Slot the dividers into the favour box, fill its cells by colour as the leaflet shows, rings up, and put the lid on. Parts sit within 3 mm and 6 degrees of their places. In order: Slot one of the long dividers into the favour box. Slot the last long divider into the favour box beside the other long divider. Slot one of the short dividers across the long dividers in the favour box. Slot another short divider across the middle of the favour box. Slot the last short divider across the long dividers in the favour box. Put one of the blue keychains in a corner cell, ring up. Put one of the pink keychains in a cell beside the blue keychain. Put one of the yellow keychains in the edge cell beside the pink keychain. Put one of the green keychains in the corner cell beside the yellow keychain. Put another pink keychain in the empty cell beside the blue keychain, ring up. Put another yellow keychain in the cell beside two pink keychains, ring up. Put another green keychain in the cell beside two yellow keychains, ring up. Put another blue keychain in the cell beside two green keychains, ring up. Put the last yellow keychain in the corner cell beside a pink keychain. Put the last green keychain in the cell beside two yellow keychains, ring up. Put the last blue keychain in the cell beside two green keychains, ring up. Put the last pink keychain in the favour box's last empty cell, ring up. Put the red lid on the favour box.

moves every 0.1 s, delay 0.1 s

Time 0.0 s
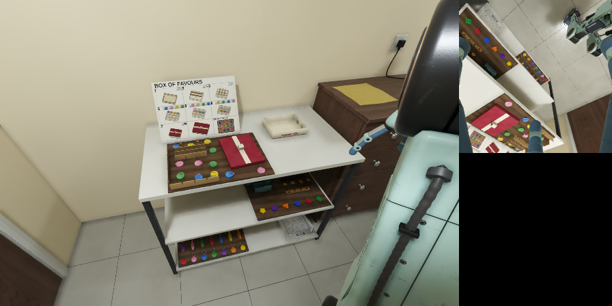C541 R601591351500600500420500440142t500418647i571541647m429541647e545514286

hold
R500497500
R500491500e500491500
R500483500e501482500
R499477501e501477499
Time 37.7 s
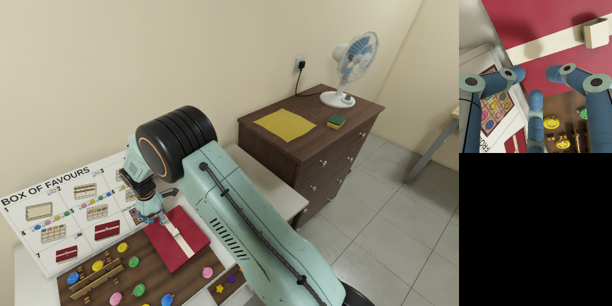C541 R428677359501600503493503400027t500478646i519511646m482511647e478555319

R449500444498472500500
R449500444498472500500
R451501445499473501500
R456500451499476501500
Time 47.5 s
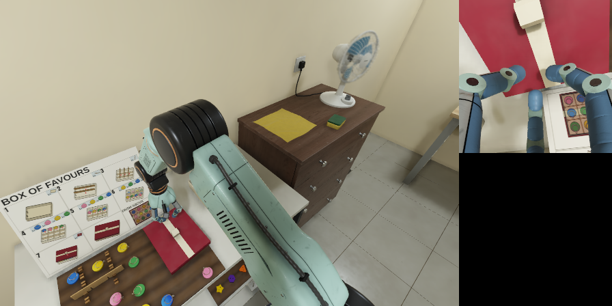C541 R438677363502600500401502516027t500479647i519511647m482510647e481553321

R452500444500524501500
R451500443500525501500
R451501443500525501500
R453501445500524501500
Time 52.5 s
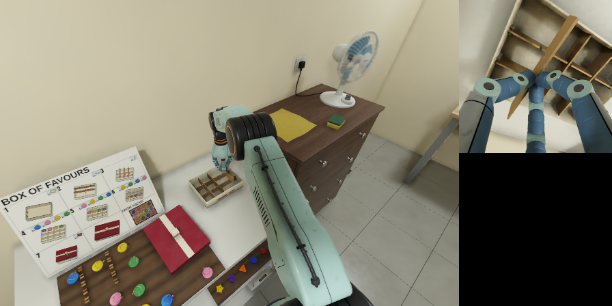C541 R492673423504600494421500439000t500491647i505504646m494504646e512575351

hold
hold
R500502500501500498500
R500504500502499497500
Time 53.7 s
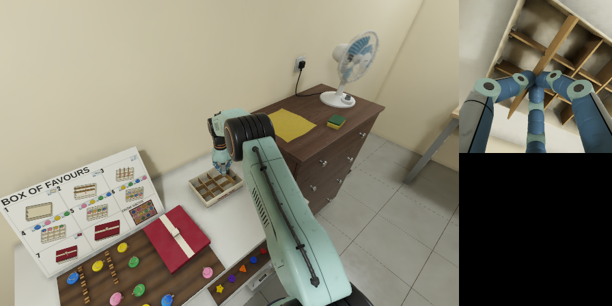C541 R492678424505600500421504439000t500491647i505504646m494504646e511574351

R500510500
R500510500
R500511500
R500510500
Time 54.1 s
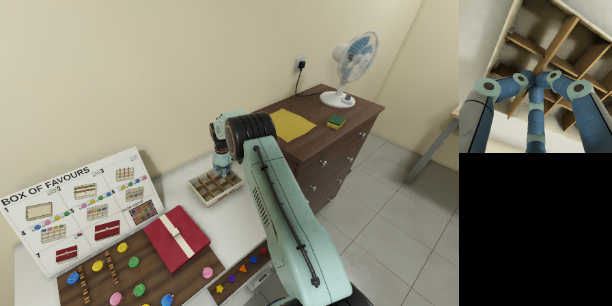C541 R492682423504600502421504439000t500491647i505504646m494504646e511574351

R500509500
R500506500
hold
hold
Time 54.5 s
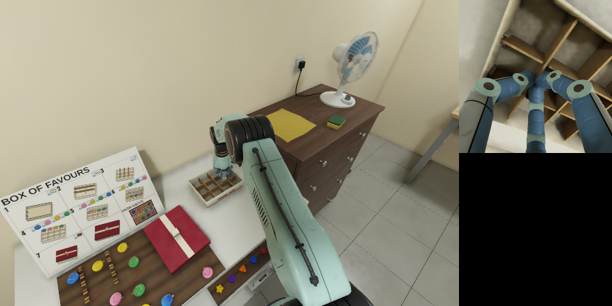C541 R492685423504600502421504439000t500491647i505504646m494504646e511577352

Rt500512493i486491490m513492491
R499500499t500504498i495497497m505497497
R499498499t500499500i501500500m499500500
R499495500t500497500i503501500m497501500
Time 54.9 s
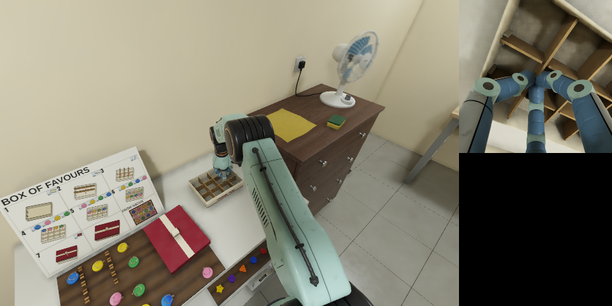C541 R492685423504600502421504439001t500491647i506505647m494505646e511576351

R500489500t500495500i504502500m496502500
R500486500t500494499i506503500m495502500
R500490500m495502500
Rt500498500i504501500
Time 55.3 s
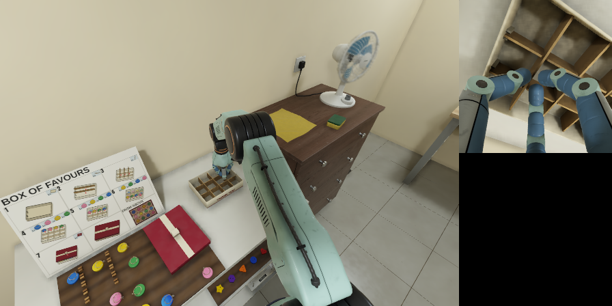C541 R492681423504600502421504439011t500485647i510507647m489507646e511574351

hold
Rt500501500m499500501
R500499500t500494500i506503500m494503501
R500494499t500484500i515508500m485508501
R499489495500501501500i514508500m486508500
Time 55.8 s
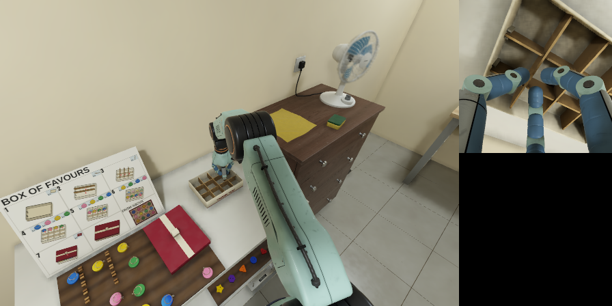C541 R492680423504600502421504439017t500483647i514508647m486508647e511573350

R495491485500503501500
R491496474500506500500
R486499459500509500500
R483500446500512500500
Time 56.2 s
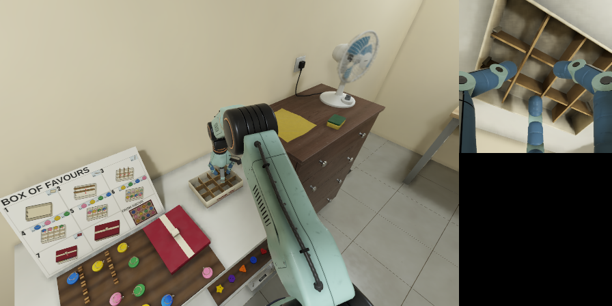C541 R490677417503600502418504443047t500468647i527516647m473516647e510566347

R480500437499514501500
R478499432499515501500
R477499431499516501500
R476500430499516501500
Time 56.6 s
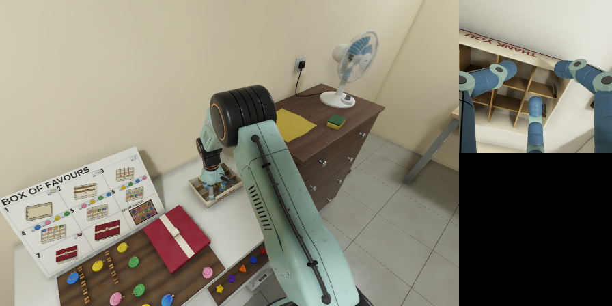C541 R482677391502600502408503460048t500468647i528516647m472516647e504551336

R477500430499515500500
R477500430499515500500
R477500431499516501500
R477500431499516501500
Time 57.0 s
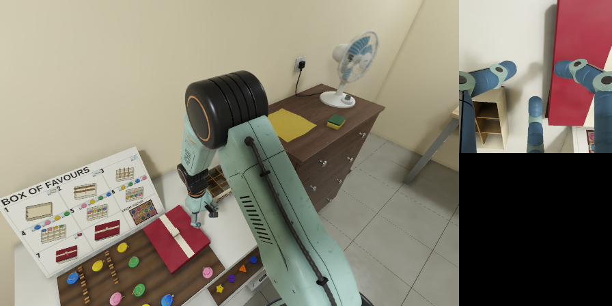C541 R472677360502600502402502483048t500468647i528516647m472516647e497541322

R477500431499515501500
R476500430499515501500
R477500431499515501500
R478502433498515501500
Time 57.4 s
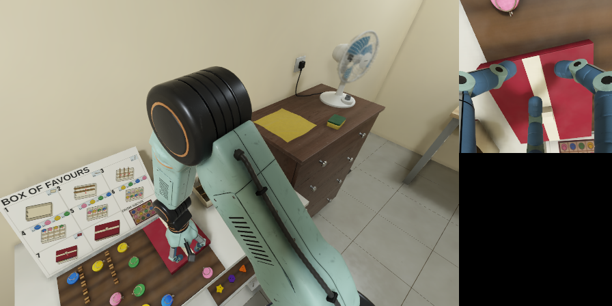C541 R461677326501600502400501509049t500468647i528516647m472516647e487534304

R480509442498513501500
R483517452499511500500
R488519467499508500500
R492516479499505501500
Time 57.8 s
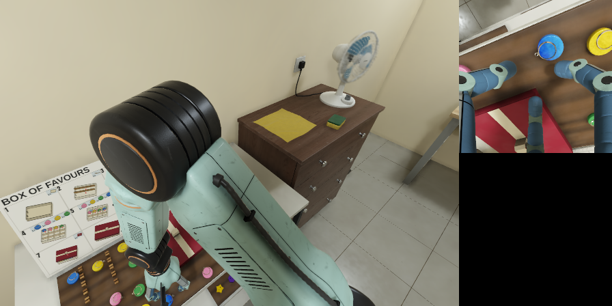C541 R454681305501600501403501526049t500468647i528516647m472516647e480536295

R497509491
R499503497
hold
hold
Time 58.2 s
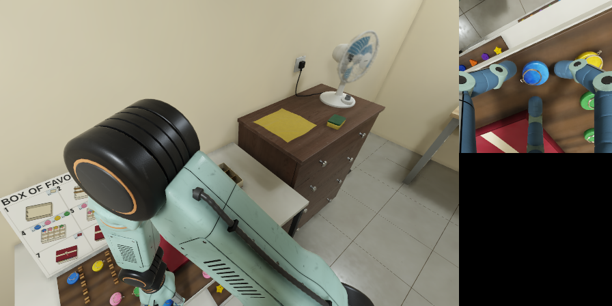C541 R452685299500600500405500530049t500468647i528516647m472516647e475539293

R501509501500499500500t500505500i496498500m504498500
R501516502
R500512502500499500500t500505500i496498500m504498500
Rt500505500i496497500m504497500
